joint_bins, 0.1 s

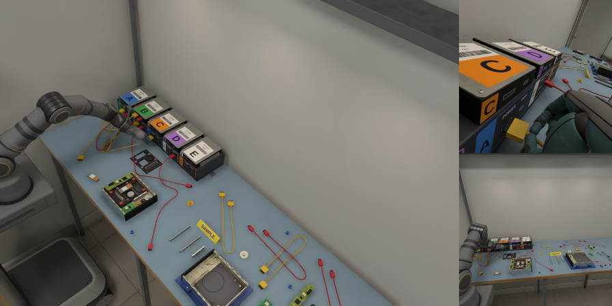R joints 13 52 26 89 88 -58 -18, 619 -62 32, 49 -5 -87, 6 -99 9, 0, tips 15 30 91, 16 42 92, 6 38 54. Torso joints 565. Base. Camera -26 -1078 1203, 54 45 -72, 71 -70 10

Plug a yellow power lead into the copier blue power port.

127 129 128 126 128 128 127 2 128 129 127 129 127 127 128 128 128 128 128 128 128
